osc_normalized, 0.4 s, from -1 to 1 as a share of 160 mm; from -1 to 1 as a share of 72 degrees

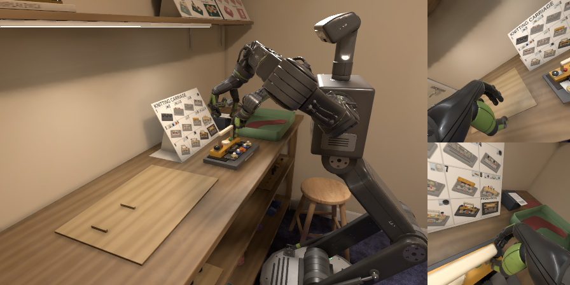R 456 -228 80, 20 10 -98, 46 -89 0, 29, tips 15 25 125, 24 69 126, 6 69 125, -10 41 58, -22 40 53. L 394 191 304, -1 0 -100, -100 1 1, 31, tips 15 -23 124, 24 -69 125, 6 -70 125, -10 -40 66, -21 -39 60. Base. Camera 149 1107 574, 28 -89 -37, -96 -29 -1

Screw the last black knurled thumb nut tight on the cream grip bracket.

[0.001, -0.002, -0.006, -0.001, 0.003, 0.425, 0.37, 0.000, 0.000, 0.000, 0.000, 0.000, 0.000, 0.000, 0.007, 0.000, 0.001, 0.000, 0.016, 0.001, -0.004, 0.019, -0.001, 0.000, 0.000, 0.000, 0.000, 0.000, 0.34, 0.000, 0.000, 0.000, 0.000, 0.000, 0.000, 0.000, 0.000, 0.000, 0.000, 0.000, 0.000, 0.000, 0.000, 0.000, 0.000, 0.000, 0.000]
